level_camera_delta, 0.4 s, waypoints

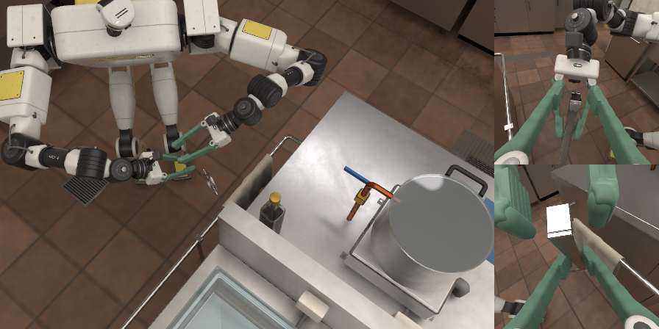R -162 1410 737, 79 50 35, 40 1 -92, 17. L -178 1306 729, -84 41 -35, -38 -1 92, 40. Camera 2390, 2 88 47, 100 -2 0

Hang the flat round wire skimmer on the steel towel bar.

R482493500496500510484 L543466518
